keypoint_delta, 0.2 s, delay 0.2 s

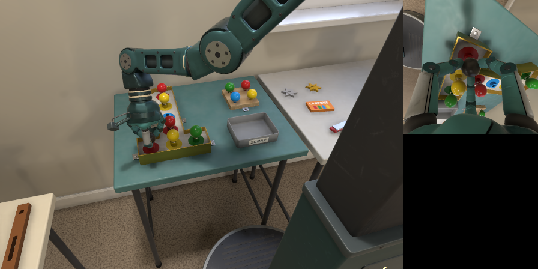R -168 557 586, -3 98 18, -15 -18 97, 32, tips 0 -25 152, 21 12 151, -20 11 152. Base. Camera 637, 0 68 73, 100 1 0

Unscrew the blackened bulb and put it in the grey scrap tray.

R514500510495497511449503450t500522490i475485486m525485485 B500500500
